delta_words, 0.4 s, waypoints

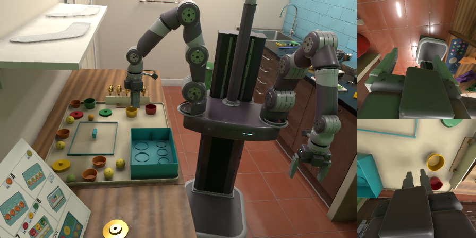R -154 578 1119, 0 100 -1, -40 1 92, 22. L 526 655 780, 0 100 0, -99 0 13, 94. Base. Camera 681, 4 50 87, 100 -8 0

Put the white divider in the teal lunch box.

R left 55 down 12 away 139 tipaway 1 cw 16 L right 0 tipaway 0 B500500500
